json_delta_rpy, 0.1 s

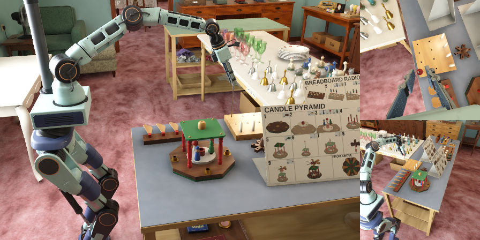R 789 60 230, 39 -1 -92, 0 -100 1, 34. Base. Camera 290 -1414 794, 14 88 -45, 99 -17 -2

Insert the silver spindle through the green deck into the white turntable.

{"arm": {"position": {"x": 0.3, "y": 0.1, "z": -0.3}}}
